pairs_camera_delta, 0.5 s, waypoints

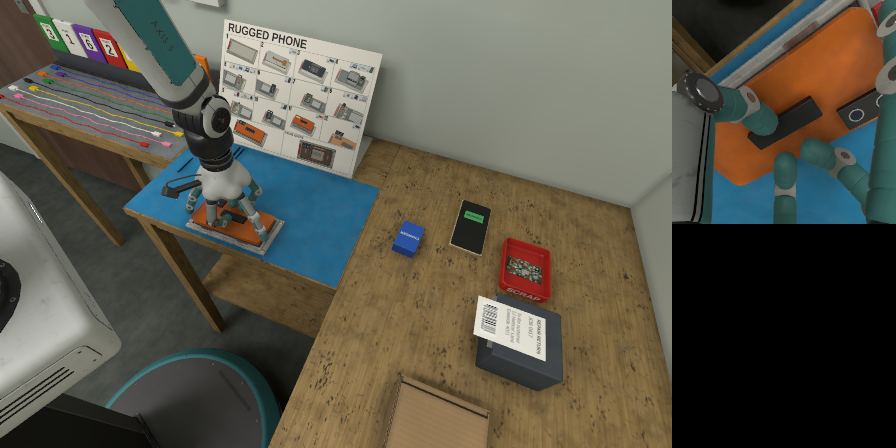R -227 -24 723, -5 62 78, 36 -72 59, 26, tips 0 -21 132, 94 -30 144, 12 17 132, -12 18 133, -91 -30 144. Base. Camera 604, 4 -62 -79

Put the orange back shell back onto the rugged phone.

position x=+0 y=-8 z=-10 grip=+1 thumb thumb_x=+0 thumb_y=+0 thumb_z=+0 index index_x=+17 index_y=-6 index_z=-12 middle middle_x=+0 middle_y=+0 middle_z=+0 ring ring_x=+0 ring_y=+0 ring_z=+0 little little_x=-21 little_y=-6 little_z=-13 | base forward=+0 left=+0 turn_left=+0.0
